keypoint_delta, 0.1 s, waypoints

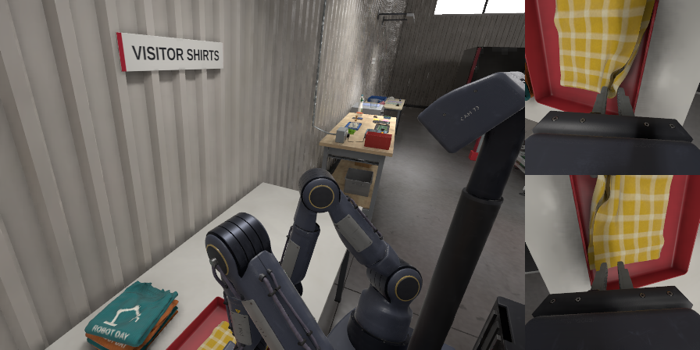R 25 820 628, -31 95 8, -83 -31 47, 18. L -50 828 502, -22 95 24, 82 31 -47, 18. Base. Camera 889, 2 39 92, 100 -4 0

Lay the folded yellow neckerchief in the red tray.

R503485500499500502499500502 L503485497499500500499499500 B500501500
